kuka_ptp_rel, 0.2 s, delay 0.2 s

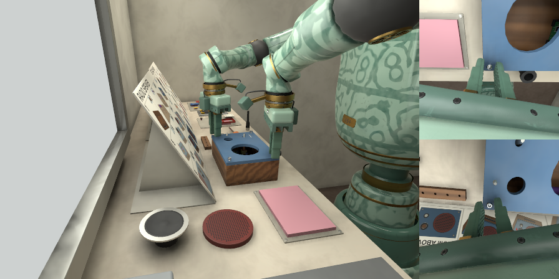R joints 74 21 -79 82 104 -108 -113, 517 -95 884, 0 1 -100, -44 90 1, 18. L joints 93 23 -111 114 102 -85 113, 375 66 882, 0 0 -100, -8 -100 0, 18. Torso joints 337. Base. Camera 556 629 1145, -3 -93 -37, -100 4 -3

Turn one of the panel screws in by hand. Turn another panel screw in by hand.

R: PTP_REL {A1 0.12, A2 -0.13, A3 0.06, A4 -0.31, A5 0.22, A6 -0.09, A7 -3.16}
L: PTP_REL {A1 0.03, A2 0.20, A3 -0.08, A4 -0.02, A5 0.11, A6 0.26, A7 2.06}
